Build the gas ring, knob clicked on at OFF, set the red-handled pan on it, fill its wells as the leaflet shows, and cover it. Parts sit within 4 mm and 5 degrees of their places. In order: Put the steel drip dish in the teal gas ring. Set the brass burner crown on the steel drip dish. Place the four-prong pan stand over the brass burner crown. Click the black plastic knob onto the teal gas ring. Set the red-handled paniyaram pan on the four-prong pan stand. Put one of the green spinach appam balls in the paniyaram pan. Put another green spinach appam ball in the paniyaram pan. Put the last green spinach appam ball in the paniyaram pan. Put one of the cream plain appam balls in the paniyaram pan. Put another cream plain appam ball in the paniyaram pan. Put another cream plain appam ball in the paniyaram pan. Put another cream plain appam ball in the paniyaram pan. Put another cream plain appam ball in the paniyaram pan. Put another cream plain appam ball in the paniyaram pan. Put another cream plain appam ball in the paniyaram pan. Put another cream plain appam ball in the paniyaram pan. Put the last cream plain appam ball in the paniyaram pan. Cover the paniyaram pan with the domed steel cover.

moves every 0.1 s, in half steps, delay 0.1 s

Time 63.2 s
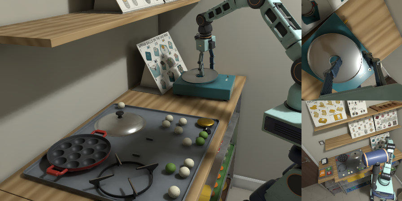C522 R574618646510599509574486566084e613519570

hold
hold
hold
hold
R499482498
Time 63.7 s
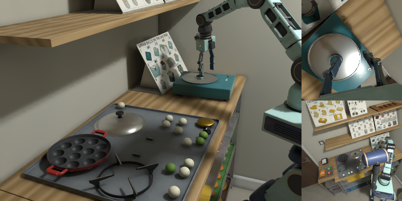C522 R574618646510599510574486566084e613518570

R498468497500500500505
R495470489
R494484475501500502500e512480485
R490496445500504504500
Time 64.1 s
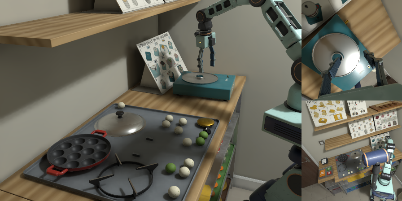C522 R573613643510599510574486566089e614515567

R487500419500506504500
R481504401500506504500
R480506395500508504500
R481506394500510507500
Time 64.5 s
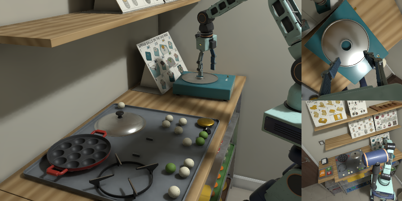C522 R570613623506599511578488562089e617505555

R480508392500510507500
R480508392500510507500
R479510393501510506500
R480512392501510506500
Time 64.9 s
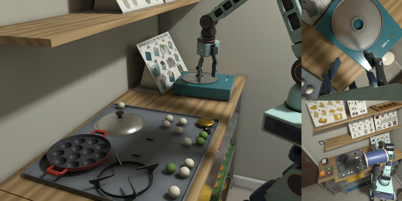C522 R565615599502599512583492556089e619497542

R480514392500510507500
R481516394500510507500
R481518397501510506500
R480518395500512504500
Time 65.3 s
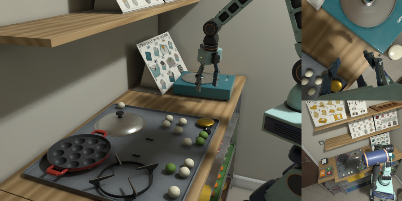C522 R561619576497599513587496549089e621493531

R480518392500512504500
R481518394501510506500
R481518394501508506500
R481516397500508504500
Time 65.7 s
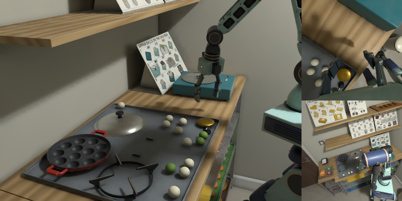C522 R557622552494599515591499542089e622492523

R481516401499508503500
R483516416499506503500
R487512437
R491508456499502503500
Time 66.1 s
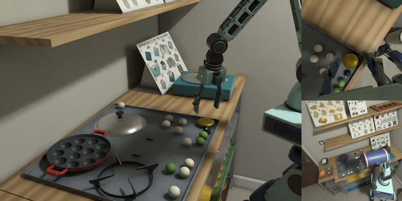C522 R554626534493599516592500538089e619492518

R495506470
R497504480500502500500
R497504488
R496504490
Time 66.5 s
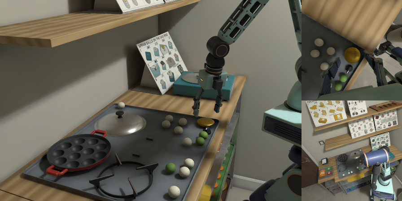C522 R554627529493598516593500537089e618492517

R499502494
hold
hold
R500500500
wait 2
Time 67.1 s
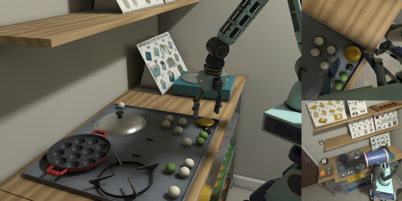C522 R553627528493598516593501537089e617492517

R500498500500492500500
R500496500500480500500
R501496502500470500500
R501496502500464500500
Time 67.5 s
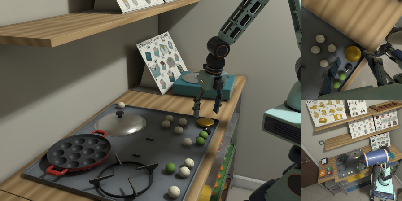C522 R553626528491598515587500549089e619492517

R501498502500464500500
R501498502500464500500
R501498502500462500500
R501498502500462500500
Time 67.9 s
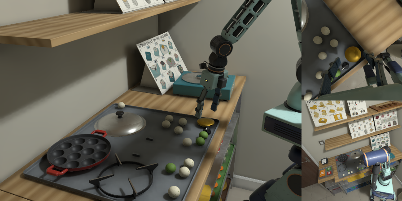C522 R554626529487598512570500571089e622491518

R501500502500462500500
R499500503500462500500
R501500502500462500500
R501500502500462500500
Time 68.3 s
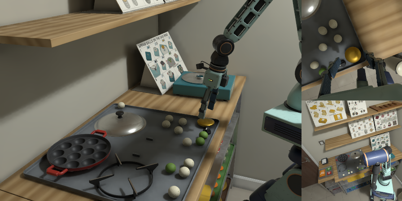C522 R554626529484598508547500588089e624491519

R501502502500462500500
R501502502500464500500
R501502502499466498500
R501502502499468498500
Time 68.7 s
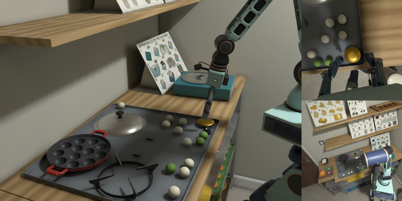C522 R554626529482598504521500598089e624491521

R501504502500470500500
R500504500500470500500
R500502500500472500500
R501502502500474500500
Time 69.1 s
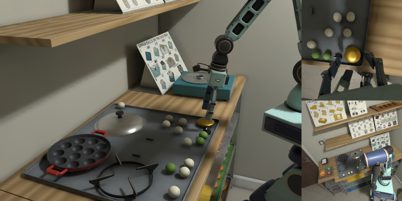C522 R554626530482598500499500600089e624491523

R501504502500476500500
R501504502500478500500
R501504502500482500500
R500504500500484500500
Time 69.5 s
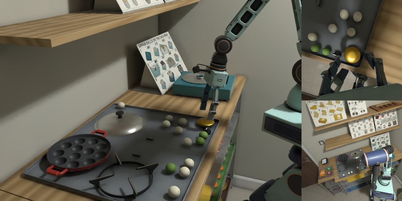C522 R554627530482598497482500598089e624491526

R500504500500484500500
R500502500500484500500
R500502500500488500500
R500502500500490500500e501502516
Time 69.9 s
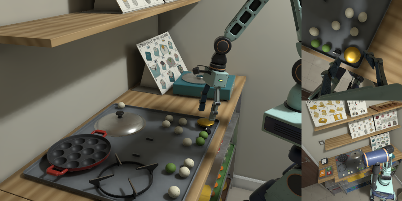C522 R554628530483598495471500596089e624492528

R500504500500490500500e501502516
R501502502500490500500
R500502500500492500500
R500502500500494500500
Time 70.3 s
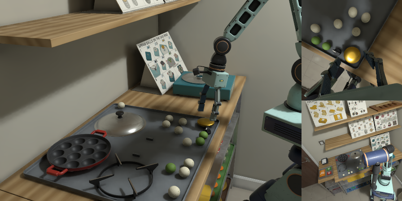C522 R554628530483598494464500593089e623492530

hold
hold
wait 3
R498520501
R497540499
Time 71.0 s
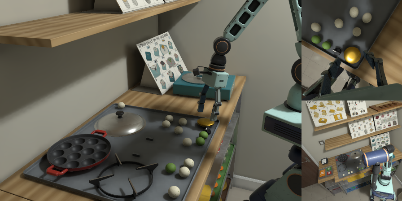C522 R554629530483598494463500593089e622493531

R497542499
R497528499
R500516500
R500510500
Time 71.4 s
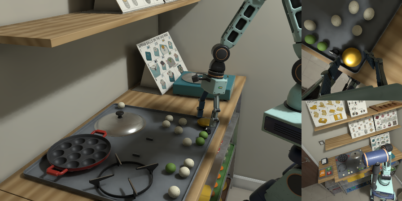C522 R554636530483598493463500593089e616496535

hold
R500502500
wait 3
R500500500500500500470
hold
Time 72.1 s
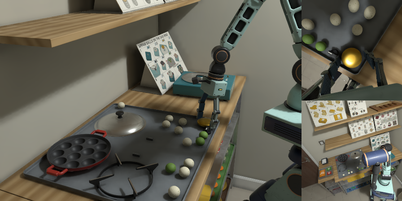C522 R554638530483598494463500593089e616496535

hold
hold
hold
hold
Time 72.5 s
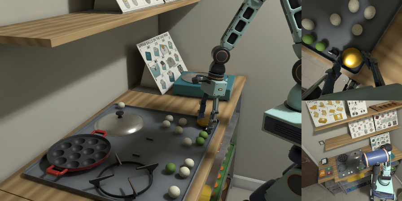C522 R554638530483598494463500593071e616496535

hold
hold
R500492500
R500478500
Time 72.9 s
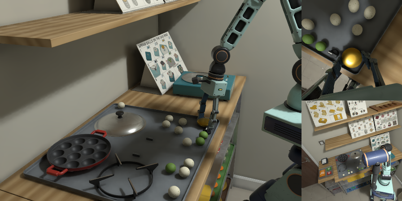C522 R554637530483598494463500593070e616496535

R500470500
R500470500
R499480498
hold
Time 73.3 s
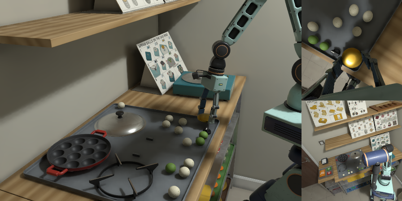C522 R554631530483598494463500593070e621494532

R500498500
hold
hold
R502492522500506500500
R505484549500514500500
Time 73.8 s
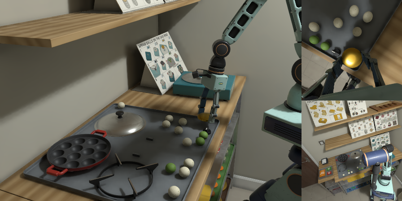C522 R554631532483598494465500594070e622493532

R507478576498520501500
R509474594500526500500
R511472601500530500500
R511474601500532500500
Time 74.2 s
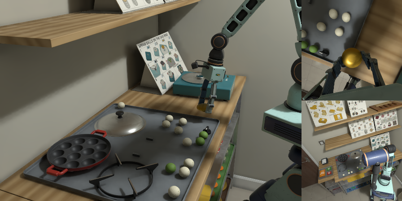C522 R555625551482598496482501598070e626493535

R509474602502534499500
R510474600502536499500
R510472595503538501500
R509474591501538502500
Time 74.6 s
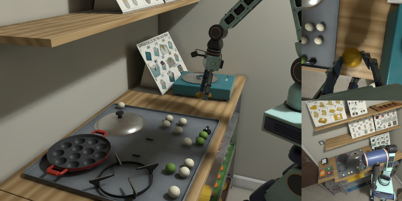C522 R557620572482598501509501600070e628494538

R509474591500538500500
R510476588502536499500
R510478588502536499500
R508480589503536501500
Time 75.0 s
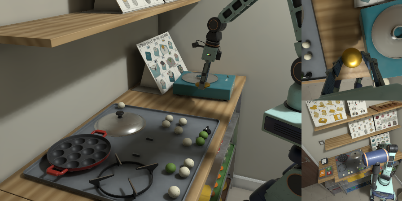C522 R559615592483598506536501593070e627495542

R510482600501538502500
R509486602500536500500
R510494604502532499500
R509500602503530501500
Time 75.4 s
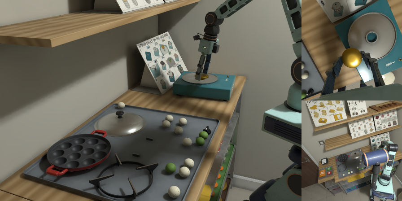C522 R561612614486598510560501580070e624500551

R509504591503526501500
R509506575503522501500
R504504556503516501500
R503504536501508502500
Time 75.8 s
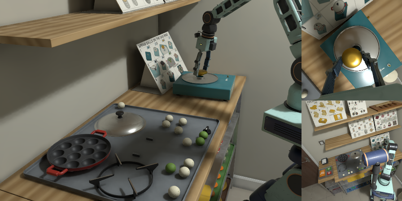C522 R563614631487598513572501569070e621506560

R502502522500506500500
R501502516
R499502510502502499500
R500502507
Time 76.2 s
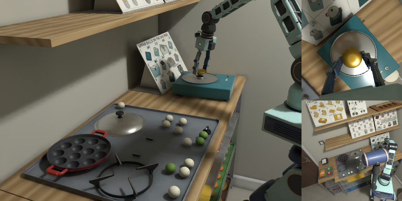C522 R563614635488598513575500567070e620508562

hold
hold
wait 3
R502512499
R503522501
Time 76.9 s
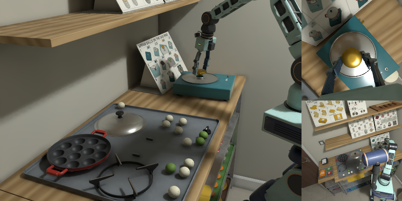C522 R563615635488598514575500567070e620509562

R501522502499502503500
R500514500
R500510500500500500500
R500506500
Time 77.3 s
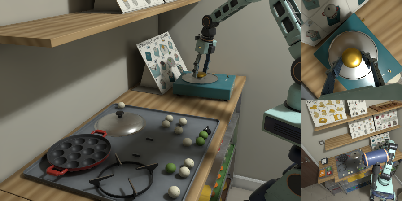C522 R563619636487598514575501566070e620510564

R500502500
hold
hold
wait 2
R500500500500500500514
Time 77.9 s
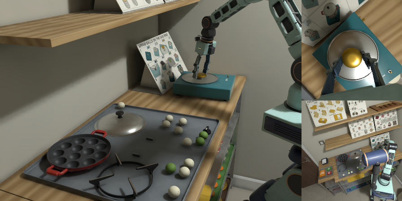C522 R563620636487598514575501566070e619510564

hold
hold
hold
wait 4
R501482497
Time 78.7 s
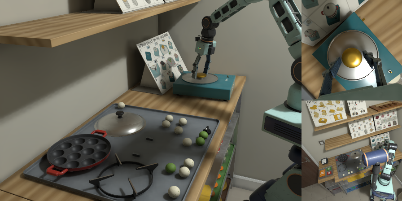C522 R563620636487598514575501566084e619510564

R501464494500500500460
R499462487500500500460
R493472474500500500460
R481480446500500500460
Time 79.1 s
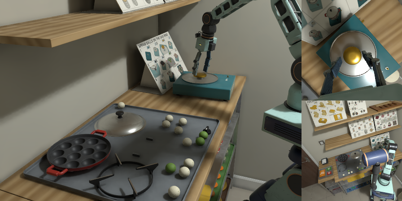C522 R563613634487598514575501566067e621506560

R472486421500498500462
R466490403499492498500
R463492398498486497500
R461494395496482498500
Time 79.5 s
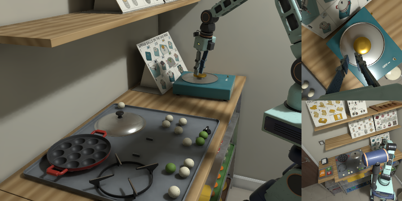C522 R557610616487598513572500569022e620500549

R460496398496482498500
R462498397496482498500
R459498396498482497500
R461498399498480497500
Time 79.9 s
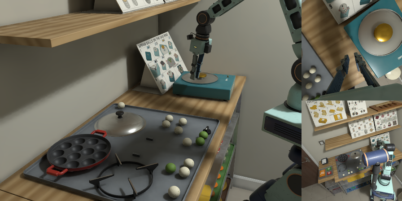C522 R548610593487599510562500578022e620496540

R461498399496478498500
R463498398496478498500
R461498395498476497500
R462500397498476497500
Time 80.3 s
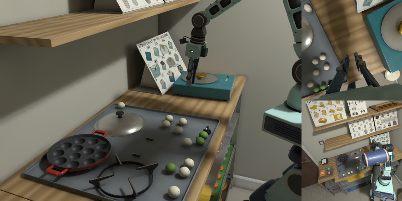C522 R540609570488599507549500587022e618495534

R460502398496474498500
R460502398498474497500
R460502398498474497500
R459504396498472497500
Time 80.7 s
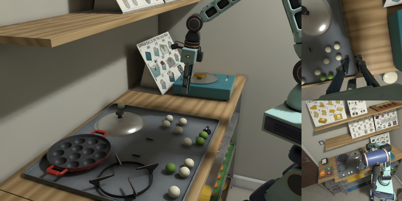C522 R532609548490599504531500595022e613496530

R460506398498472497500
R458506399498474497500
R460508398498474497500
R458508399498474497500
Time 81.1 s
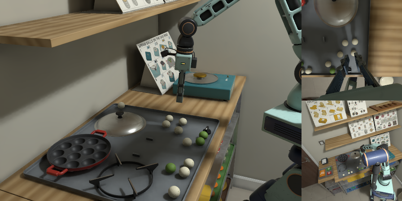C522 R523610525492600501511500599022e605499527

R458510399500474496500e448528492
R458514399501476497500
R457516400499478498500
R457516400499478498500
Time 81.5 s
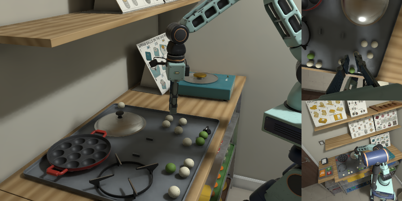C522 R515613503495600500492500600022e593505524

R458518401499478498500
R457520400499480498500
R456520403499482498500
R455520401501482497500
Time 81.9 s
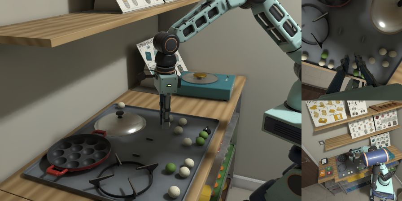C522 R506617481498600499477500597022e580515515

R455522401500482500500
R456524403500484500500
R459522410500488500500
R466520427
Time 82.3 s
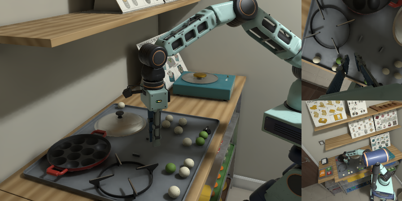C522 R497622459500600500465500594022e569530502

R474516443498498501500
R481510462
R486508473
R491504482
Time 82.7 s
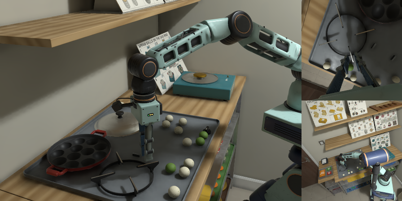C522 R492625448500600499464501593022e565539494

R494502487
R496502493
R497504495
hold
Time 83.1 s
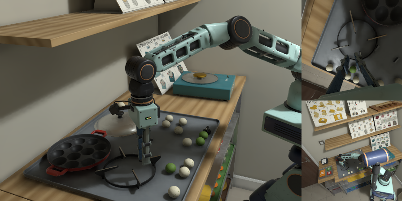C522 R490626446500600499464501593022e564541492

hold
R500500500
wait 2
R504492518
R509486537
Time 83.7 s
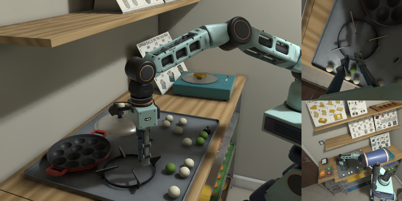C522 R490626446500600499464501593022e565539493

R510490543
R509502537
R505508527
R503506517
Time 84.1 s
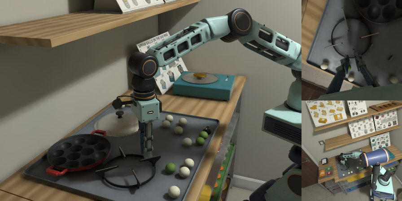C522 R492625454500600499464501593022e566534499

R502506511
R501506506
hold
hold
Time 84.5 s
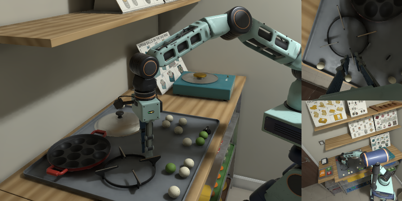C522 R493626457500600499464501593022e566534500

hold
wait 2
R500520500
R499536498501498502500
R499538498
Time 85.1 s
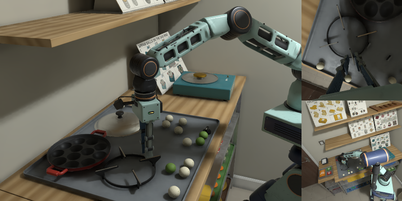C522 R493629457500600499463501593023e566535500

R500526500
R499518503
R498510501
R500506500
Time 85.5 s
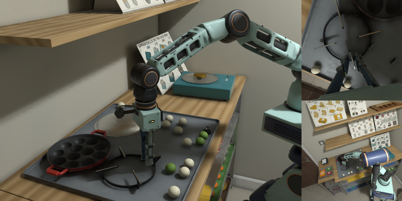C522 R492634456499600500463500593022e565537500

R500502500
hold
hold
hold
